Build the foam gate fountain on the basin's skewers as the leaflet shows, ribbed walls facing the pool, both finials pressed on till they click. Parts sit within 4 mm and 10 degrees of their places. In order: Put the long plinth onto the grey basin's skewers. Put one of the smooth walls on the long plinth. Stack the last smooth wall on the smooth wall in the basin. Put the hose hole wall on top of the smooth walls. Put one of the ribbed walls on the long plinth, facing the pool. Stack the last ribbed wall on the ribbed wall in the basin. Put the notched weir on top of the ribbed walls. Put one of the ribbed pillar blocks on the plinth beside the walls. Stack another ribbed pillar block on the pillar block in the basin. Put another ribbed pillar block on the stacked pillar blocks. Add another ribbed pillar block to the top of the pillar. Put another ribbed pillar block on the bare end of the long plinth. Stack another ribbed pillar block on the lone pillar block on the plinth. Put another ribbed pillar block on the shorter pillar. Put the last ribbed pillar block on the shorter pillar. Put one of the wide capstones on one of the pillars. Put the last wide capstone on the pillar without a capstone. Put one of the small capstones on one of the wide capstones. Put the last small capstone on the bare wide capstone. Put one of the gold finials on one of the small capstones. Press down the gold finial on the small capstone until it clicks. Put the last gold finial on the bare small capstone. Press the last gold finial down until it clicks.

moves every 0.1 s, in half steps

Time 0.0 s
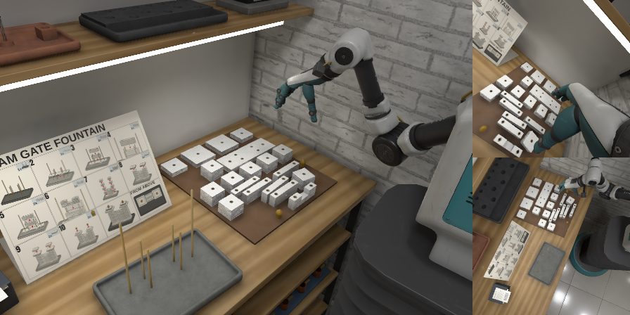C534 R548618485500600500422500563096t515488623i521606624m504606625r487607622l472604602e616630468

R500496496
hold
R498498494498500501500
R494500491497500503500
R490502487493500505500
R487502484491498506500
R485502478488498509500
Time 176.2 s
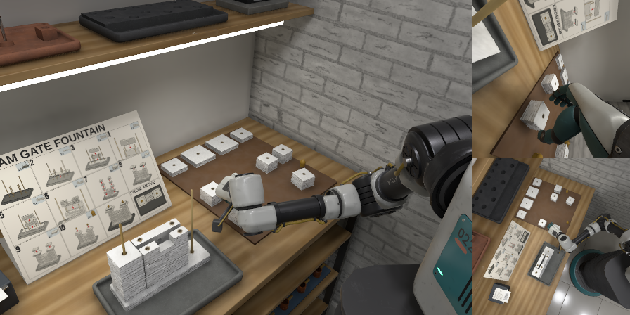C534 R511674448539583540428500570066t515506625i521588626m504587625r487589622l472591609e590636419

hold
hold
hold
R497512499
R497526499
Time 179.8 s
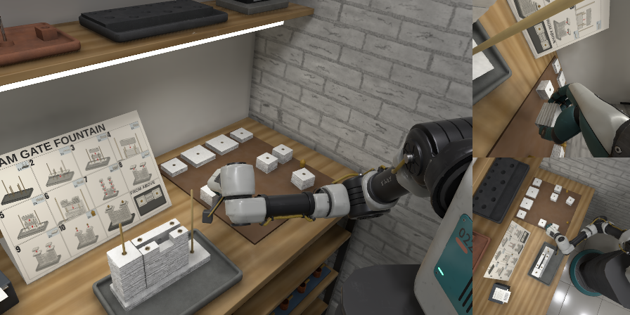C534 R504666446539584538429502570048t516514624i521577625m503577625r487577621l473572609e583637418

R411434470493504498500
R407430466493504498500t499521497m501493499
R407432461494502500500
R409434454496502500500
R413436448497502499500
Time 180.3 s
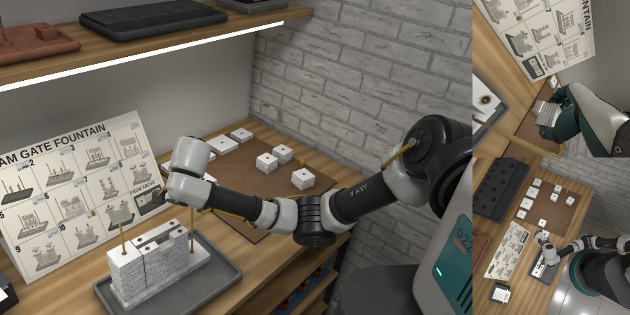C534 R483651437541585532431506572049t515513624i521577625m504577626r487577621l473572609e551641400

R419436435499502498500
R425438424
R437442415502502499500
R445444410504500500500
R448446406504500500500
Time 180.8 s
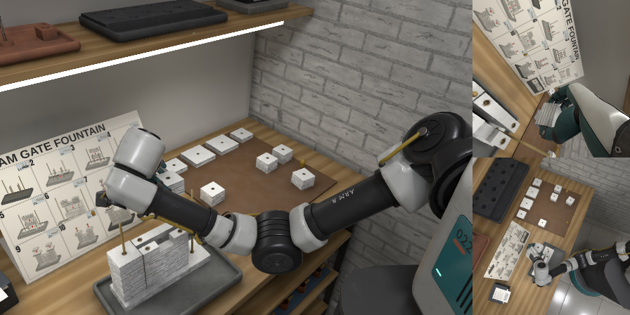C534 R463634415542584533431506573049t515513625i521577625m504577626r487577621l473572609e527633376

R450448406504500500500
R451452401504500500500
R450456399504500500500
R451468403504500500500
R456480410
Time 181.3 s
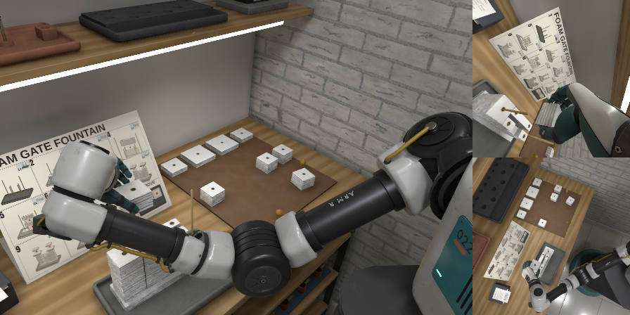C534 R450625390543583536432503573049t515513625i521577625m504577626r487577621l473572609e516620355

R468494429503500501500
R479500452
R491502476501500502500
hold
hold
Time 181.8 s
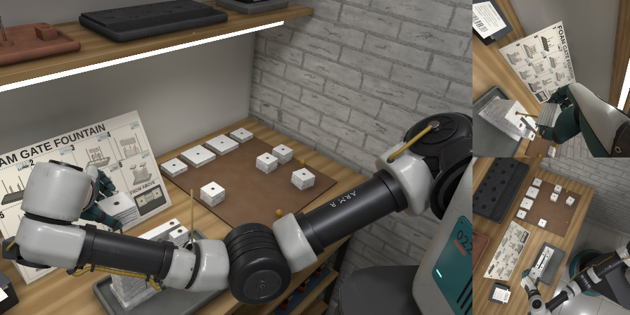C534 R446625381542583537432502573049t515513625i521577625m504577626r487577621l473572609e514615348

Rt501521496i499489498r501498500
hold
hold
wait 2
R506496498
hold
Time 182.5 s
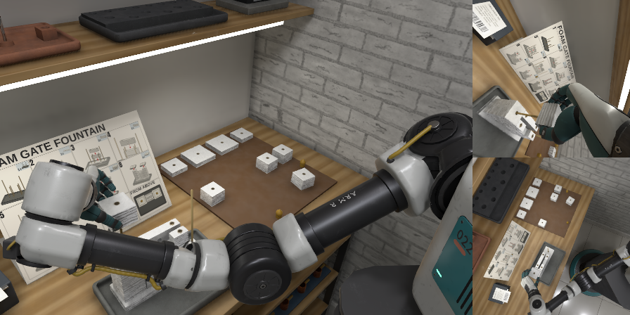C534 R446625382542583537432502573049t515513624i521577625m504577626r488577621l473572609e514616348

hold
hold
R501500497
R501508497
R503516497502498499500
R503520497
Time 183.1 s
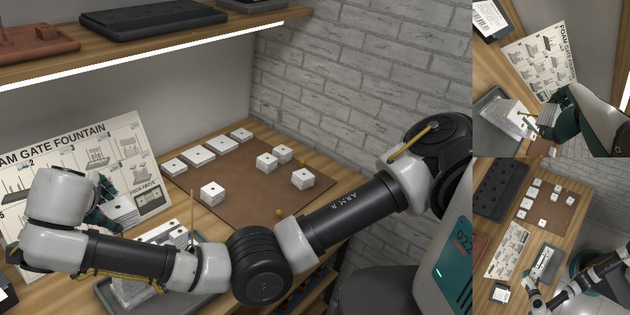C534 R446628381542583538431502573049t515513624i521577625m504577626r488577621l473572609e515617348

R503520497
R501520497
R502530499
R504546499
R504560499
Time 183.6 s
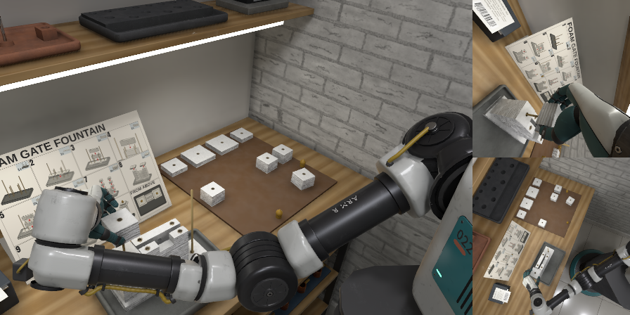C534 R446635381542582538431502573049t515514624i521577625m504577626r488577621l473572609e517620348

R501564497
R501558497
R503548497
R504530499
R504512499
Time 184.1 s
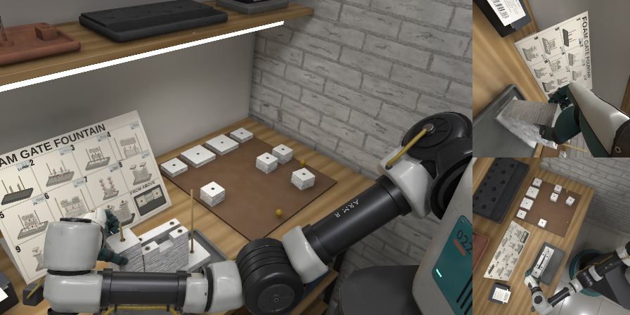C534 R446650381542582538431502573048t515514624i521577625m504577626r488577621l473572609e521624349

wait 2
Rt501510499i500494499m500496499r500499500
Rt500499500i500499500m500499500r500499500
Rt500498500i500502500m500502500r500502500l500502500
Rt500497500i500504500m500504500r500505500l500505500
Rt500492500i500511500m500512500r500510500l500514500
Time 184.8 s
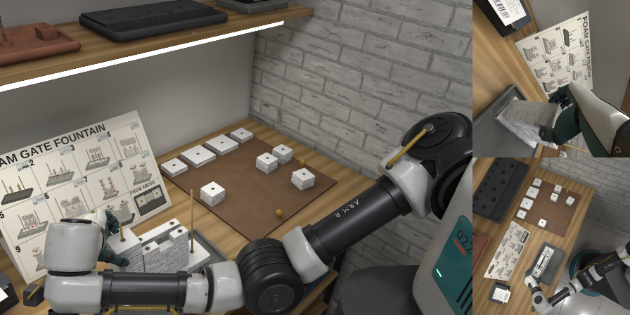C534 R446650381542582538431502572054t515511624i521580625m504580626r488580621l473574609e521624349

Rt500489500i500512500m500513500r500512500l500518499
Rt500493500i500508500m500508500
Rt500498500
Rt500501500
hold
R505486502
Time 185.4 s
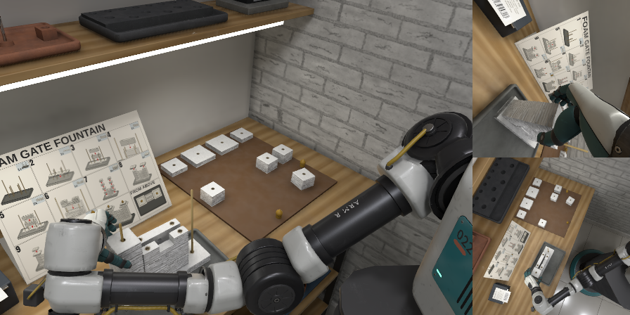C534 R446650381542582538431502573073t515502624i521591625m504591626r488591621l473592608e521624349

R512468508
R518448512
R523434515
R520420514
R514406509
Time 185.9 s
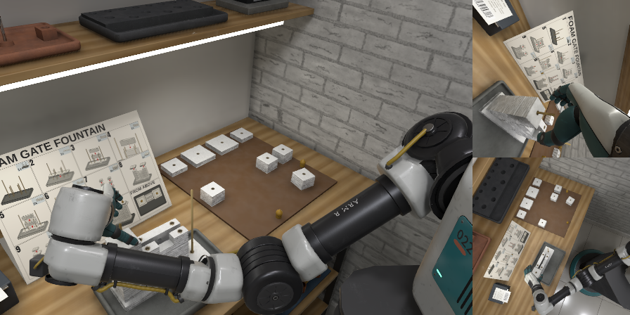C534 R450635385542583538431502572073t515503624i521591625m504591626r488591621l473592608e520624350

R505406502
R500416496
R498440494
hold
R501492497
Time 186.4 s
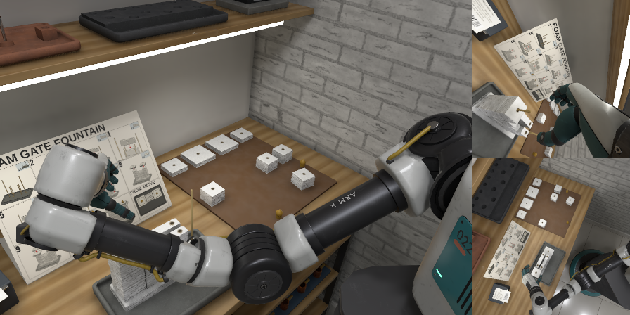C534 R450620385542583538431502572073t515503624i521591625m504591626r488591621l473592608e515617349

R504498499
hold
B497499500
B489497500
B478493500
B466489500
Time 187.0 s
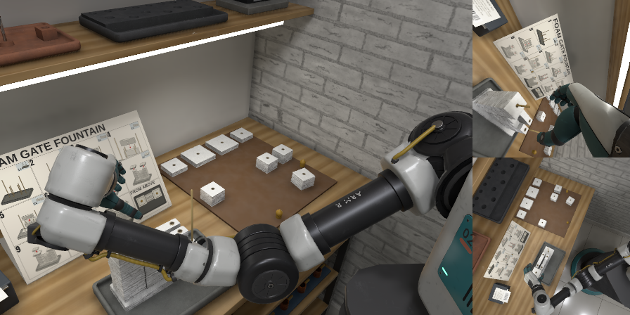C534 R455621387542582538431502572073t515503624i521591625m504591626r488591621l473592608e520617351

B455486500
B446483500
B441482500
B439481500
B438481500
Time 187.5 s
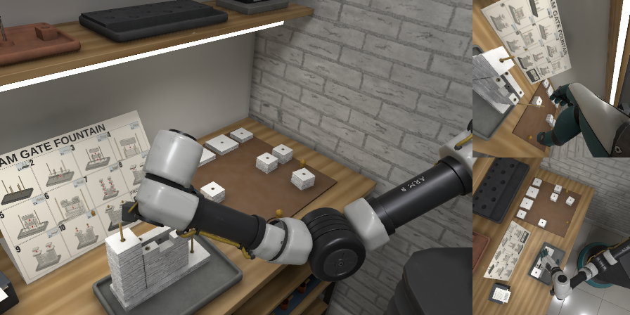C534 R485620399542583538431502573073t515503624i521591625m504591626r488591621l473592608e547617362

R496498495 B440481500
B445483500
B452485500
B461488500
B472491500
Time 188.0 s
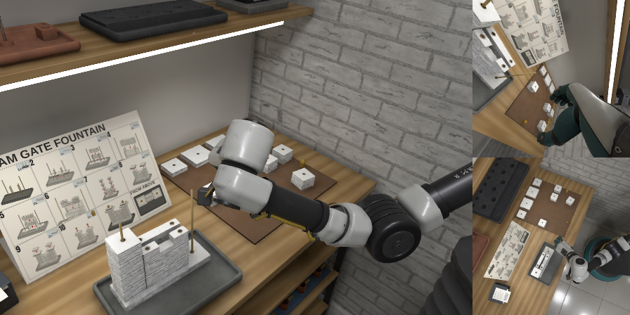C534 R510620408542583538431502573073t515503624i521591625m504591626r488591621l473592608e573617372

B484495500
hold
hold
hold
hold
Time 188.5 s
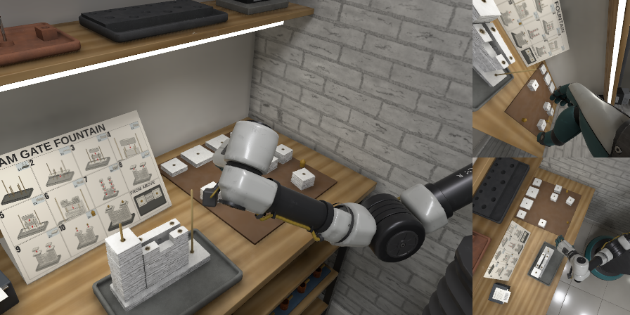C534 R510621408542582538431502572073t515503624i521591625m504591626r488591621l473592608e576617373

hold
hold
hold
hold
hold
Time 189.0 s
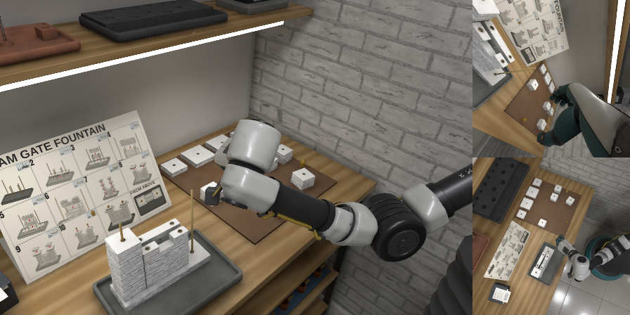C534 R511620409542583538431502573073t515503624i521591625m504591626r488591621l473592608e577617373

Rl500499501
R504496499t500497501i501504501m500502500r500494500
Rt500492500i502508501m501507500r500473492l501485503
Rt500488499i502512499m502512500r501453470l505458493
Rt500489498i502509498m502512499r502459453l507448467
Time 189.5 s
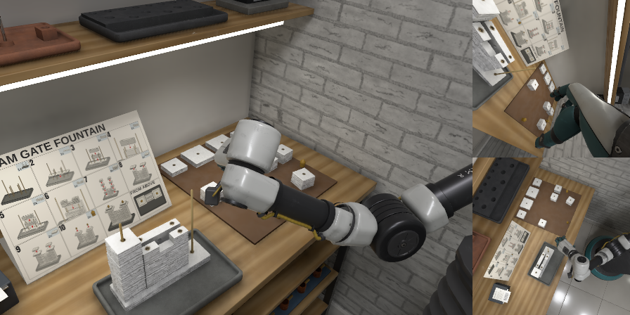C534 R511620409542583538431502573094t515492624i523602625m505601626r489551602l476559607e577617373

Ri501506498m501508499r502479456l504467453
Rr501496476l501491462
hold
Rr500500498
Rr500500498l501500498
Rr500500499l500500498
Rl500500499
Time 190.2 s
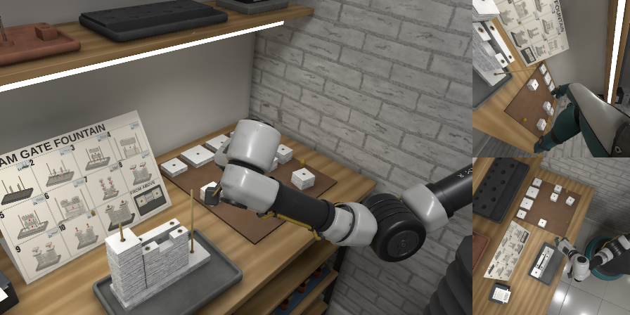C534 R511620409542583538431502573096t515488623i523606624m506606625r490540566l479539560e577617373

hold
R501500504499500503500t500512501i500490501m500492500
R497518525492500507500t500517501i500483501m500487500
R492536550486500514500t500515501i500485501m500487500
R486552574480500521500t500506500i500494500m500494500
R483562588476500527500t500503500i500498500m501495500
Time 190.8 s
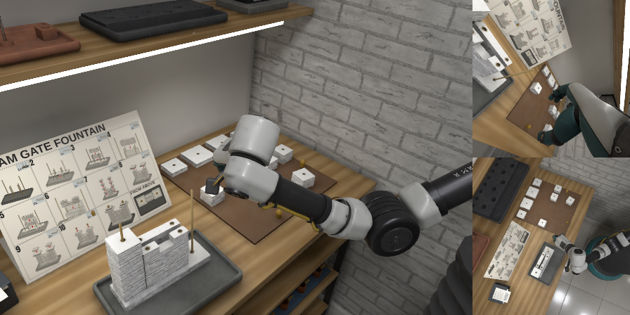C534 R509628418535589530431503572071t515505624i523589625m506592625r490540566l478539560e578621382

R482566591475498529500t500504500i500498500m500499500
R484566590475498529500t500509500i500496500m500497500r500500498l501501498
R486566589475498529500t500499500i500499500m500497500r501500500l501500500
R486566589475500529500t500497500i500501500r500500501
R485568592475500529500m500499500r500500501l500500501
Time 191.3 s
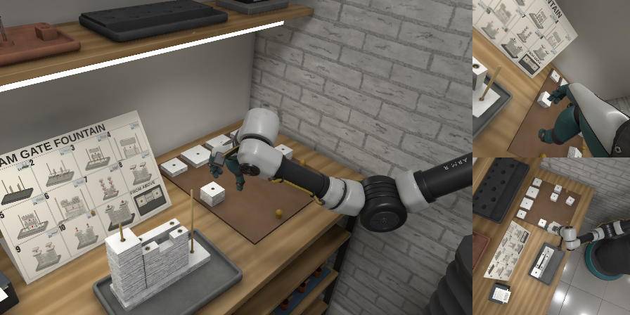C534 R503645439514598510430503571064t515509624i523586625m506588625r491540566l479539559e586630406

R485570594473500530500
R485570594473498530500
R486570591473498530500
R488568591474500532500
R491566585476500531500
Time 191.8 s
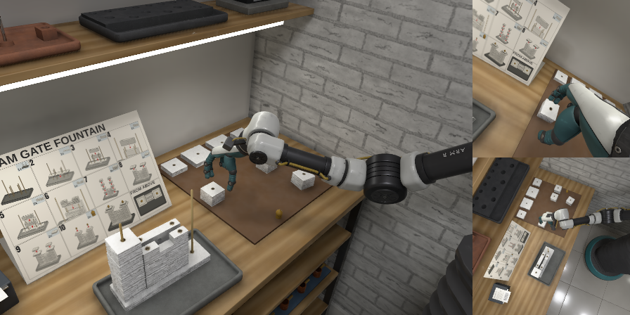C534 R497665464487598483428503570067t515506624i523588625m506588625r490540566l479539560e596629428

R495552569481502527500
R498536550486502520500
R499516526
hold
hold
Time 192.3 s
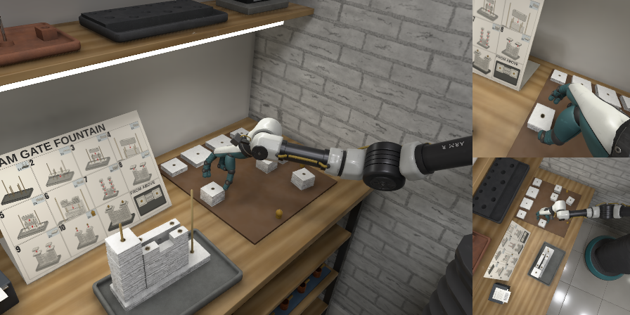C534 R495674475474593473429500570067t515506624i523588625m506588625r490540566l479539560e597625433

hold
hold
R501510497
R500522496
R500528494
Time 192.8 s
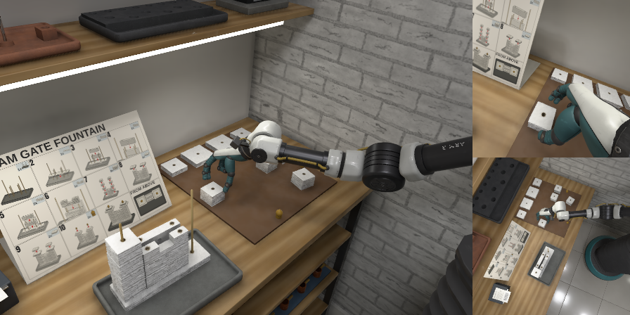C534 R494676475474593473429500570067t515506624i523588625m506588625r490540566l479539560e596625432

R500528496
R501522497
R503516497
R504508499
hold
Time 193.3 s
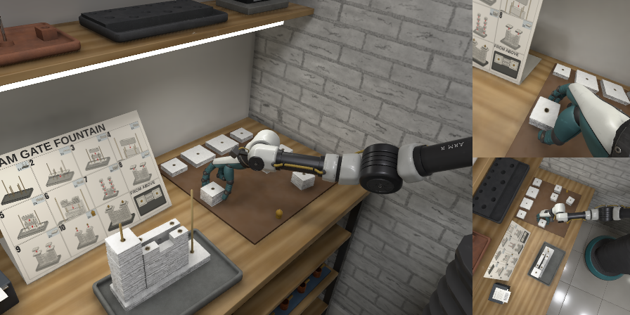C534 R494683475474593473429500570067t515506624i523588625m506588625r490540566l479539560e594625430

hold
Rt500506500i500494500m500494500
R503494497t500512500i500488500m500488500
Rt500512500i500488500m500488500
Rt500505500i500498500m500498500r500500499l500500499
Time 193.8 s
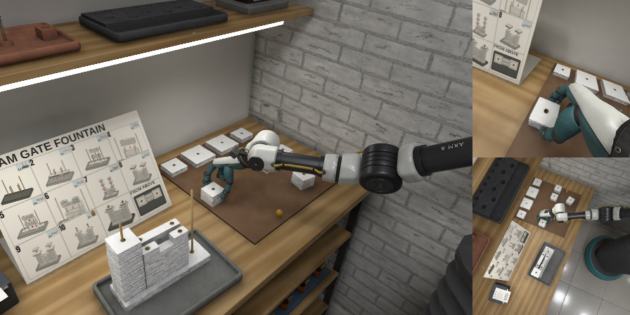C534 R494683475474593473429500570051t515512625i524579626m506579625r490540566l479539560e594625430

Rt501512499i500497500m500498499r500500497l500500498
Rt502520497i499494499m500494498l501500497
Ri499492499m500492498r500500497
Rt501520496i499488498m500489497r500500497l501501497
R503494497m500488498r500500497
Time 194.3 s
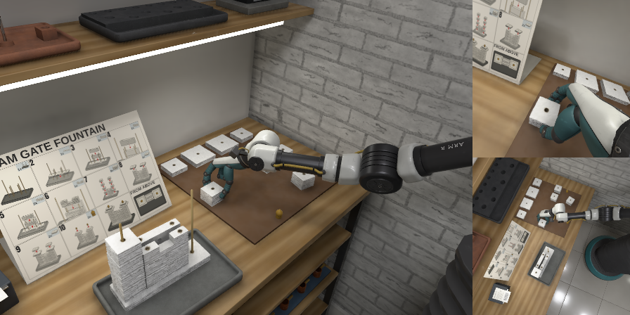C534 R494683475474593473429500570049t515516624i523580625m506580625r490540562l479540556e594625430

R503484497r500500497l500500498
R504470499m500490498r500500497l500500498
R504456499
R504448499r500501498l500501498
R501444497
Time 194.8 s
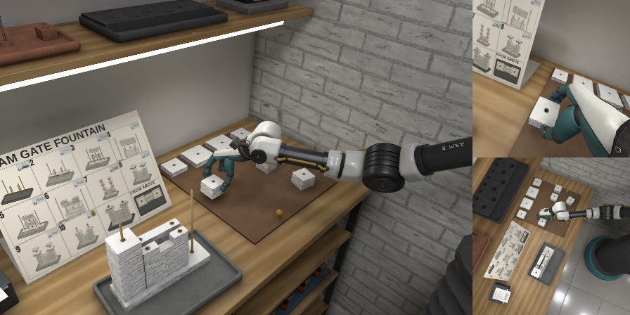C534 R494674475474593474429500570049t515515624i524579625m507579625r491541558l479541553e596625432

R502446499
R503466497m499490498r499501499l500501499
hold
hold
Rr500501499l500500499
R502492495
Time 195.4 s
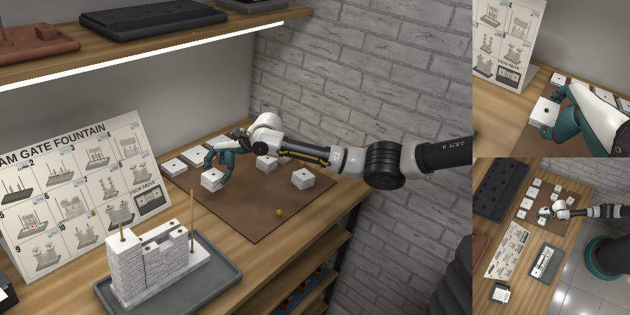C534 R494669475474593473429500570049t515515624i523579625m506579625r490542556l478542551e597625434

R498472479
R495450459500502500500
R489430440
R489418427497502499500
R488412425
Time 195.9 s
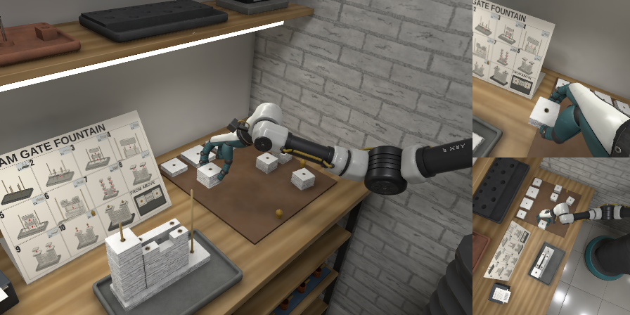C534 R492657464474593473430501571049t515515624i523579625m506579625r490542556l478542551e598627432

R490412425
R489412423500502500500
R491414422
R490416420498502501500
R489418416498502501500
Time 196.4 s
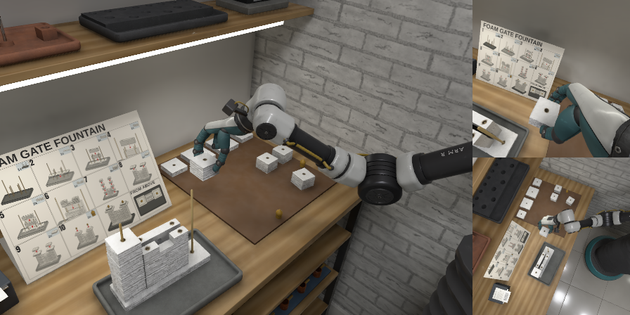C534 R489633442473592473431501573049t515515624i523579625m506579625r490542556l478542551e591627422

R487424413500502500500
R486434409500502500500
R485454407502502499500
R485476412502502499500
R487494430504502499500
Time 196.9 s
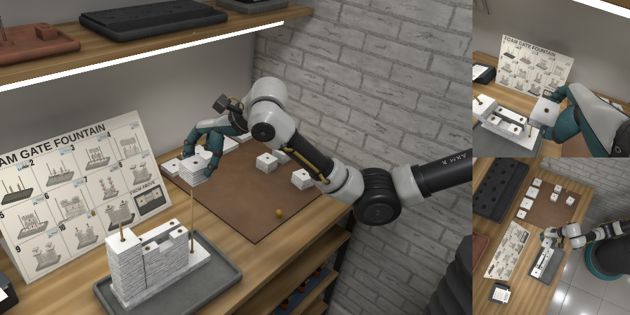C534 R485622420472593475433500574049t515515624i523579625m506579625r490542556l478542551e581624403

R492502452
R497500475
R501498491
hold
hold
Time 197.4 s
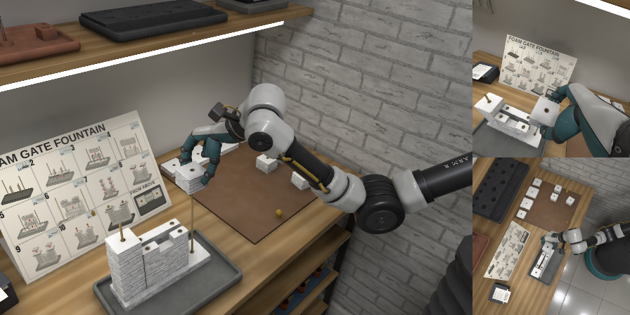C534 R485623416473593476433500574049t515515624i523579625m506579625r490542556l478542551e580624397

hold
R501498497
R501506497
R501514497
R503518497
R503518497
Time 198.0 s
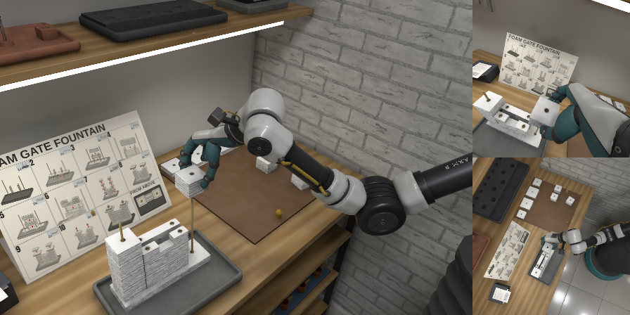C534 R484626416473593476433500574049t515515624i523579625m506579625r490542556l478542551e581625397

R503522497
R501530497
R502544499
R502558499
R504568499
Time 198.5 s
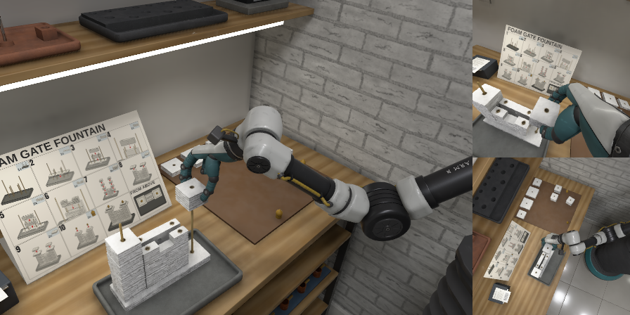C534 R484636416473593476433500574049t515515624i523579625m506579625r490542556l478542551e585629397

R503568497
R501556497
R502548499
R504548499
R504560499
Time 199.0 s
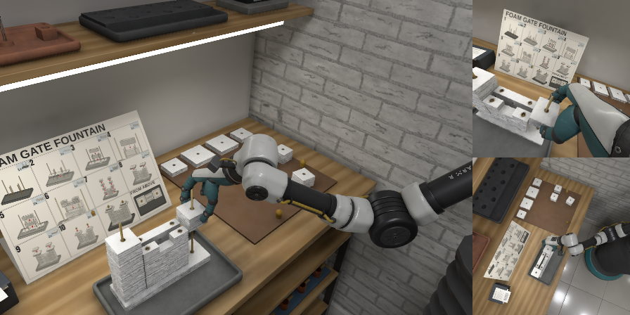C534 R484652416473593476433500574049t515515624i523579625m506579625r490542556l478542551e590634397

R501566497
R501572497
R503572497
R504570499
R502556499
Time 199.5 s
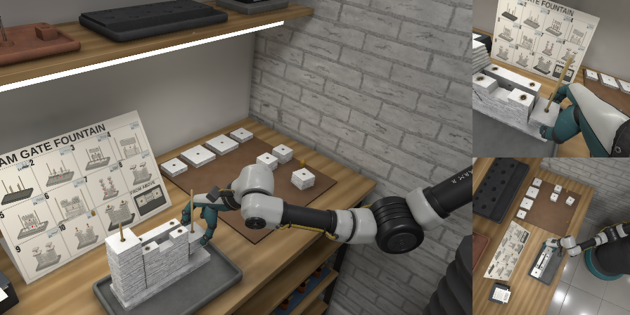C534 R484671415473593475433500574049t515515624i523579625m506579625r490542556l478542551e594638396

R502542499
R504522499
hold
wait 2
Rt501511499i500495500m500495499
Rt499500500i500499500m500499500
